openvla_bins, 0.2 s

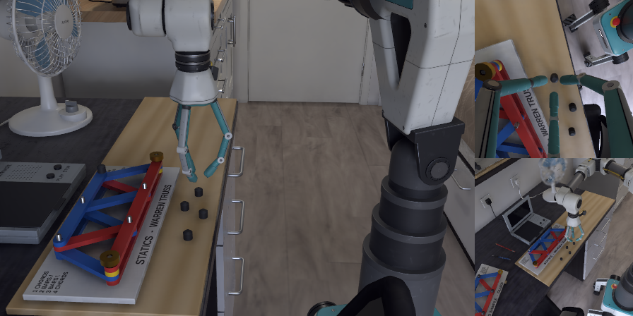R -75 26 967, 0 90 44, 64 34 -69, 23, tips 0 -18 200, 16 9 199, -15 9 199. Base. Camera 513, 0 -90 -44

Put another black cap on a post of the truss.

128 128 128 128 128 128 34 128 128 128 128 128 128 128 128 128 128 128 128
